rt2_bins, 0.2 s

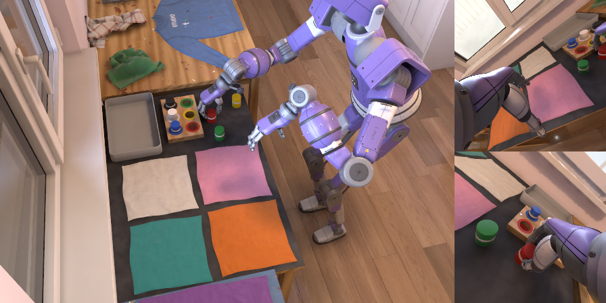R 546 -188 29, 0 0 -100, 100 0 0, 32, tips 15 23 124, 24 71 125, 6 70 125, -10 41 59. L 427 130 181, 0 0 -100, -100 0 0, 96, tips 15 12 123, 21 -106 124, 4 -106 125, -12 -107 122. Base. Camera 840 1077 1392, -17 -60 -78, -96 28 -1

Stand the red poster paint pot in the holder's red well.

0 128 128 135 128 128 128 208 128 128 128 128 128 128 128 128 128 128 129 127 128 128 128 128 128 128 0 128 128 128 128 128 128 128 128 128 128 128 128 128 128 128
